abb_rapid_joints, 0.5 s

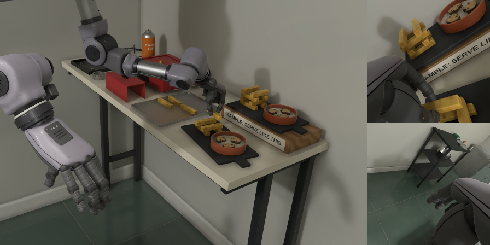R joints 3 27 114 23 -78 11, 492 -383 219, 0 0 -100, 100 0 0, 96, tips 15 -12 123, 26 105 124, 5 106 125, -16 106 122, -40 102 103. L joints 11 1 78 -34 -76 71, 497 372 77, -1 0 -100, -39 -92 0, 2, tips 14 -35 125, 22 -60 126, 5 -44 66, -12 -42 59, -27 -39 53. Torso joints 642. Base. Camera 884 -860 652, -34 83 -44, 92 40 5
T_ROB_R: MoveAbsJ [3.4,27.3,114.1,22.9,-78.3,11.0], vmax, fine, tool0;
T_ROB_R: g_MoveTo 96.0;
T_ROB_R: Set_thumb [15.0,-12.0,123.1];
T_ROB_R: Set_index [25.9,105.4,124.4];
T_ROB_R: Set_middle [5.0,106.3,125.3];
T_ROB_R: Set_ring [-16.1,106.2,121.7];
T_ROB_R: Set_little [-39.7,102.0,103.2];
T_ROB_L: MoveAbsJ [10.8,1.1,78.1,-33.8,-75.9,71.5], vmax, fine, tool0;
T_ROB_L: g_MoveTo 2.2;
T_ROB_L: Set_thumb [14.5,-34.7,124.6];
T_ROB_L: Set_index [21.6,-59.8,126.0];
T_ROB_L: Set_middle [5.0,-43.8,65.9];
T_ROB_L: Set_ring [-11.6,-41.7,59.2];
T_ROB_L: Set_little [-27.5,-39.2,53.3];
Set_torso [642.3];
Set_base [0.0,0.0,0.0];

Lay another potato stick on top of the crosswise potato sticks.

T_ROB_R: MoveAbsJ [3.4,27.4,114.1,23.0,-78.3,11.0], vmax, fine, tool0;
T_ROB_L: MoveAbsJ [11.9,0.6,73.2,-34.9,-72.6,74.0], vmax, fine, tool0;
T_ROB_L: g_MoveTo 0.0;
T_ROB_L: Set_thumb [15.4,-38.1,123.6];
T_ROB_L: Set_index [21.1,-55.8,124.9];
T_ROB_L: Set_middle [5.0,-43.8,65.8];
T_ROB_L: Set_ring [-11.5,-41.7,59.1];
T_ROB_L: Set_little [-27.1,-38.5,54.0];
